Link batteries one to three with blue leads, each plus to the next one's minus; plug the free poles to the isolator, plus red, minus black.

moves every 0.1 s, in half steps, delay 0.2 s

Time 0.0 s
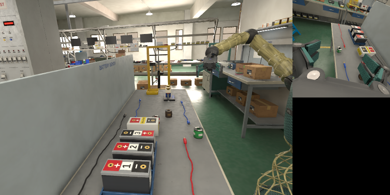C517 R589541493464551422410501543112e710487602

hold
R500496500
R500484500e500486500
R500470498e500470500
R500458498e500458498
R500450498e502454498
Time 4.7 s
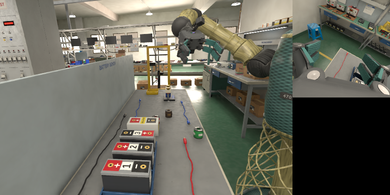C517 R548509397517551416402501481112e581454555

R509548553489502504460
R509560572481504508460
R509562574475506509460
R512562569474506511460e527628601
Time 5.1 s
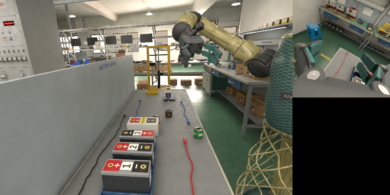C517 R549515404515546413402498482083e583466568

R511560565474506511500e535624589
R511560565476506511500
R512562567478506511500
R511566571480506510500
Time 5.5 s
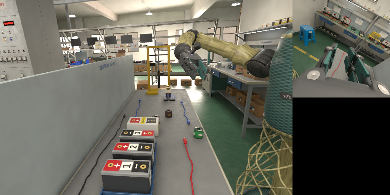C517 R551528419507529405402486488032e590495588

R511568575482508510500
R514570577486508509500
R514570579491508506500
R512570579498508500500
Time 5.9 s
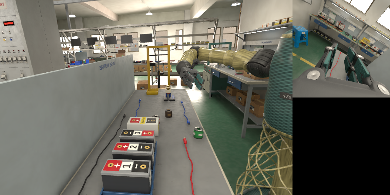C517 R553543436500514401403478497032e607525603

R510570580505510497500e612596530
R510568580513510493500
R510568580518508488500
R510566580523508485500
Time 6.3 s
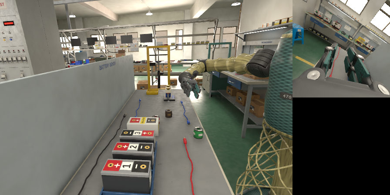C517 R556558453493514401403477504032e632547610

R509566582529508480500
R509568582530506477500e563490510
R508570578530506477500
R505572575529504480500
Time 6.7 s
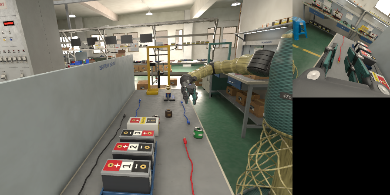C517 R558573471489531406401488507032e650548613

R505574566522502485500
R504570550513502491500
R502556528
R502540508
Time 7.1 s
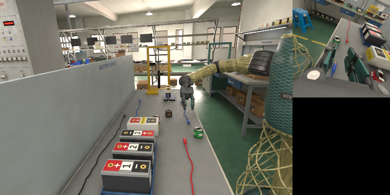C517 R560589487491548412400499509032e658546613

R500522500
R500508498
hold
R500500498
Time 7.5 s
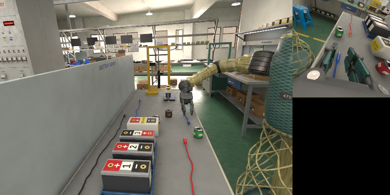C517 R560597489492549413400500510032e658546613

hold
hold
hold
hold
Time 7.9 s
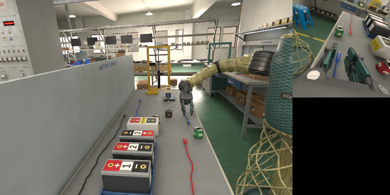C517 R560597489492549413400500510032e657546613

R500498498
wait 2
R501502496
R501524484e481504498
R499546474
R498544480
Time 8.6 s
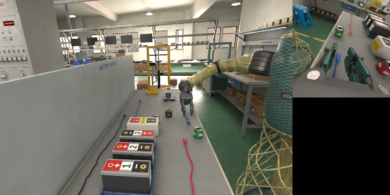C517 R560599488492549413400500510032e656546613

R500530490
R503516495
R501510496
R500506498
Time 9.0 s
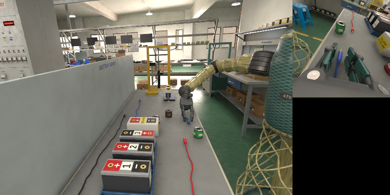C517 R560606485492549413400500509032e651545613

hold
hold
R500500500500500500468
hold
hold
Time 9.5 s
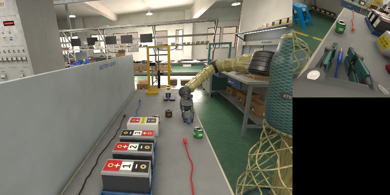C517 R559607485492549413400500510032e650545613

hold
hold
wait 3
R498466490505500503500
R494430481509498506500
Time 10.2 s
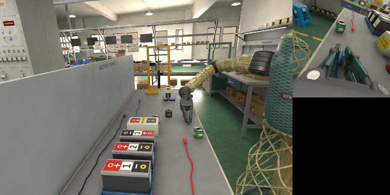C517 R559607485492549413400500510015e650545613

R493412465517494511500
R492412449522492516500e448472496
R490424431526490519500e418472490
R488436421527488521500
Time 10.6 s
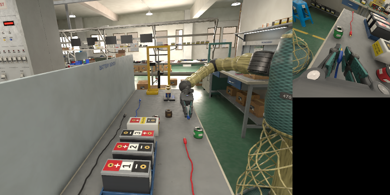C517 R558592480491556418400493507015e644540613

R489450415527488521500
R492462410527488521500
R492468410527486521500
R490474412527486521500
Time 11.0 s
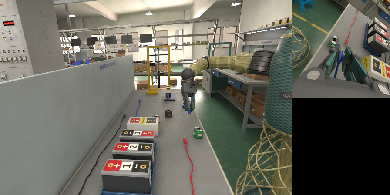C517 R556580463488570430403478495015e618531607

R491480414528486519500
R493480414528484519500
R493482416528484519500
R493482418526484517500e382440393
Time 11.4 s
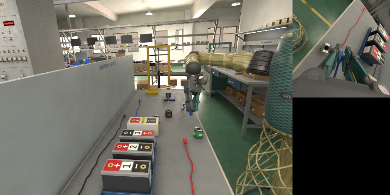C517 R554575444483581444408466479015e587518591

R494482420526484517500
R492484420528484515500
R491482418528484515500
R493482416528484515500
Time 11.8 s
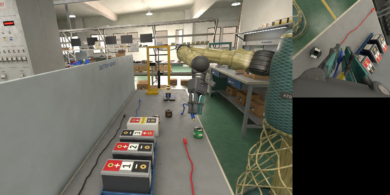C517 R552571426478588459417461461015e564504566

R493482414529482514500e432434357
R492482412531482512500e443438350
R489482408531484510500e454438346
R489482406531484512500e466440344
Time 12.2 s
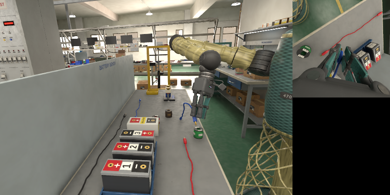C517 R551567408473593475427464442015e549489535

R486482403531484512500e477446339
R480482402533486510500e487454339
R472482402532486508500e497462345
R468484402530488508500e504472350
